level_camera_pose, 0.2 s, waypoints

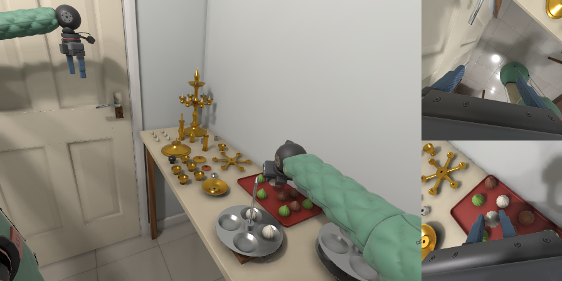R 263 453 708, 7 77 64, 100 0 -10, 31. L -558 165 999, 0 100 0, 73 0 -68, 110. Base. Camera 521, 3 40 91, 100 -6 0
R566613427507577564600500490031 L361541500500600500573500432110 B500500500

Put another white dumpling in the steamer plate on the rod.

R565609417500577564600500501030
